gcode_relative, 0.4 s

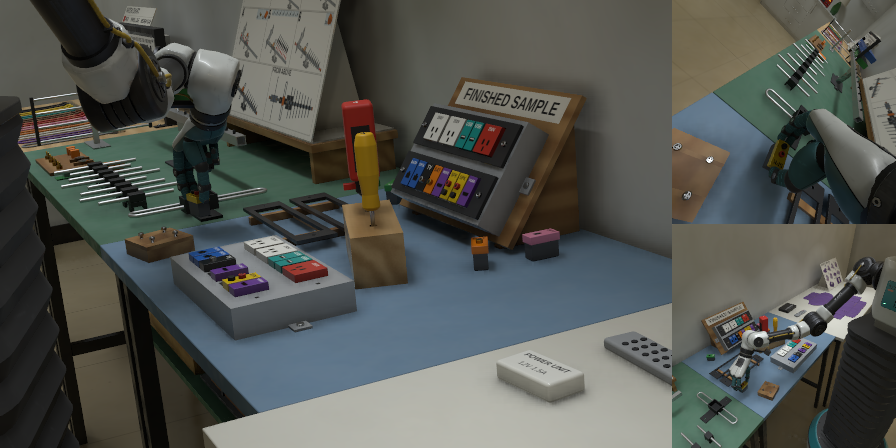R 615 -290 66, 0 0 -100, 89 45 0, 40, tips 15 19 124, 23 74 126, 6 74 125, -10 40 60, -21 40 55. Base. Camera -1195 -470 455, 97 -2 -25, -5 -99 -10

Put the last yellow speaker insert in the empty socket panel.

G91 G1 X-0.1 Y-0.7 Z37.7 A0.0 B0.0 C0.0 S25.0
M100 (index) 0.9 1.0 -0.6
M100 (ring) 0.0 0.0 -1.9
M100 (little) -0.7 0.6 -2.7
